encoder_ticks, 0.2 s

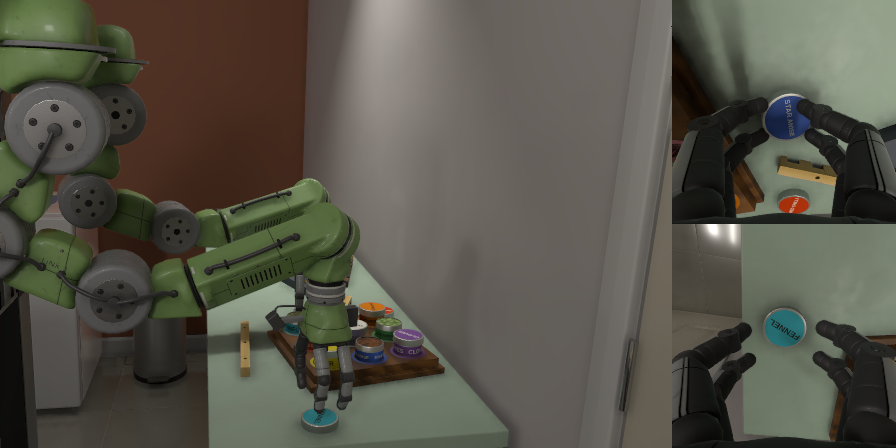R joints -6 -34 84 60 124 143 29, 437 -161 58, 0 0 -100, -18 98 0, 64, tips 18 -40 146, 18 40 147, -18 40 147, -18 -40 146. L joints 15 -17 73 49 49 -134 -61, 481 304 28, 0 0 -100, 9 100 0, 27, tips 18 20 144, 18 -23 145, -18 -24 145, -18 31 147. Torso joints 722. Base. Camera 274 -1037 515, 19 96 -21, 98 -19 4
1980,1665,3001,2732,3456,3672,2382,64,18,-40,146,18,40,147,-18,40,147,-18,-40,146,2216,1850,2884,2610,2608,529,1358,27,18,20,144,18,-23,145,-18,-24,145,-18,31,147,722,0,0,2048

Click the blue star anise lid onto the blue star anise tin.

1980,1666,3001,2732,3455,3672,2383,64,18,-40,146,18,40,147,-18,40,147,-18,-40,146,2216,1849,2879,2613,2603,535,1354,12,18,20,144,18,-16,143,-18,-16,143,-18,15,143,722,0,0,2048
